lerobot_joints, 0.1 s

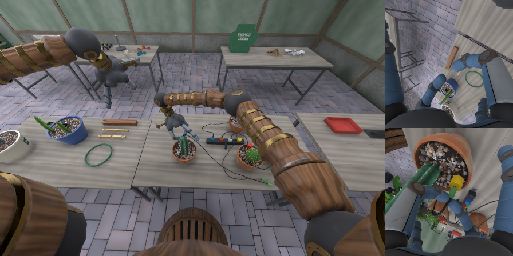R joints -5 82 -105 66 97 -103 105, 606 77 188, -29 -43 -86, 83 -56 0, 6, tips 0 -12 164, 124 0 172, 0 13 164, -127 0 172. L joints 72 100 -78 124 72 -80 122, 697 374 519, 57 12 -81, -30 -89 -34, 25, tips 0 22 163, 144 0 159, 0 -23 163, -140 0 163. Torso joints 448. Base. Camera 114 6 888, 63 2 -77, 3 -100 0
{"right_j1.pos": -4.6, "right_j2.pos": 82.0, "right_j3.pos": -104.9, "right_j4.pos": 65.5, "right_j5.pos": 96.8, "right_j6.pos": -103.2, "right_j7.pos": 105.1, "right_grip.pos": 3, "right_thumb_x.pos": 0.0, "right_thumb_y.pos": -12.4, "right_thumb_z.pos": 163.8, "right_index_x.pos": 124.2, "right_index_y.pos": -0.3, "right_index_z.pos": 172.4, "right_middle_x.pos": -0.2, "right_middle_y.pos": 13.4, "right_middle_z.pos": 164.2, "right_ring_x.pos": -126.8, "right_ring_y.pos": 0.3, "right_ring_z.pos": 171.9, "left_j1.pos": 71.7, "left_j2.pos": 99.8, "left_j3.pos": -77.9, "left_j4.pos": 124.1, "left_j5.pos": 72.0, "left_j6.pos": -80.1, "left_j7.pos": 121.7, "left_grip.pos": 13, "left_thumb_x.pos": 0.0, "left_thumb_y.pos": 22.3, "left_thumb_z.pos": 162.8, "left_index_x.pos": 144.0, "left_index_y.pos": 0.0, "left_index_z.pos": 159.5, "left_middle_x.pos": -0.5, "left_middle_y.pos": -22.8, "left_middle_z.pos": 163.2, "left_ring_x.pos": -140.0, "left_ring_y.pos": -0.2, "left_ring_z.pos": 162.7, "t1.pos": 448.4, "forward.pos": 0.0, "left.pos": 0.0, "turn_left.pos": 0.0}

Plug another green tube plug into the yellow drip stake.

{"right_j1.pos": -5.1, "right_j2.pos": 81.6, "right_j3.pos": -105.4, "right_j4.pos": 64.6, "right_j5.pos": 96.7, "right_j6.pos": -102.5, "right_j7.pos": 104.6, "right_grip.pos": 0, "right_thumb_x.pos": 0.0, "right_thumb_y.pos": 12.4, "right_thumb_z.pos": 138.9, "right_index_x.pos": 117.2, "right_index_y.pos": -0.3, "right_index_z.pos": 176.4, "right_middle_x.pos": 0.0, "right_middle_y.pos": -22.8, "right_middle_z.pos": 125.1, "right_ring_x.pos": -120.8, "right_ring_y.pos": 0.3, "right_ring_z.pos": 174.9, "left_j1.pos": 71.6, "left_j2.pos": 99.7, "left_j3.pos": -78.0, "left_j4.pos": 123.9, "left_j5.pos": 72.0, "left_j6.pos": -80.1, "left_j7.pos": 121.6, "left_grip.pos": 13, "left_thumb_x.pos": 0.0, "left_thumb_y.pos": 22.2, "left_thumb_z.pos": 162.9, "left_index_x.pos": 146.3, "left_index_y.pos": 0.0, "left_index_z.pos": 157.2, "left_middle_x.pos": -0.2, "left_middle_y.pos": -23.2, "left_middle_z.pos": 163.3, "left_ring_x.pos": -144.8, "left_ring_y.pos": -0.2, "left_ring_z.pos": 157.9, "t1.pos": 448.4, "forward.pos": 0.0, "left.pos": 0.1, "turn_left.pos": 0.0}
